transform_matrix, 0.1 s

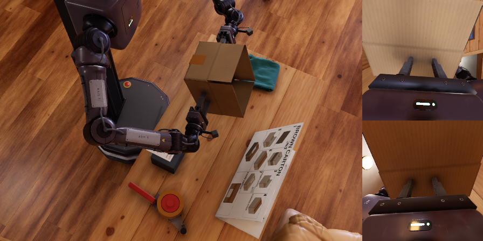R 479 -163 217, 5 100 0, 33 -2 -94, 50. L 489 58 218, -4 -100 0, -33 1 94, 50. Base. Camera 593 -910 1624, -12 40 -91, 96 28 0
right matrix: 0.941 0.335 0.052 0.479 -0.049 -0.017 0.999 -0.163 0.335 -0.942 0.001 0.217; gripper: 0.050
left matrix: 0.943 -0.330 -0.036 0.489 -0.034 0.014 -0.999 0.058 0.330 0.944 0.002 0.218; gripper: 0.050
base: 0.000 0.000 0.000

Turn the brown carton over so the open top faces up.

right matrix: 0.894 0.446 0.052 0.475 -0.047 -0.022 0.999 -0.154 0.446 -0.895 0.001 0.219
left matrix: 0.892 -0.450 -0.045 0.485 -0.042 0.016 -0.999 0.052 0.450 0.893 -0.005 0.218
